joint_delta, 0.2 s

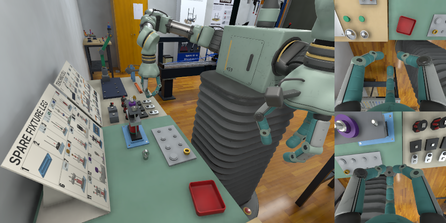R joints 108 41 -111 119 -109 91 -5, 429 -184 184, 0 0 -100, -61 -79 0, 18, tips 0 -19 146, 13 7 146, -15 8 145. L joints 137 75 -115 127 -111 124 -52, 328 366 302, -1 -1 -100, 49 -87 0, 36, tips 0 26 146, 22 -13 147, -22 -13 147. Torso joints 359. Base. Camera 630 490 505, -35 -79 -51, -92 38 4

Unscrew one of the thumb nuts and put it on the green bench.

R431508493532430472764485t500515493i488491493m514489492 L498500500501499498501501t500500500i500500500m500500500 T501 B500500500
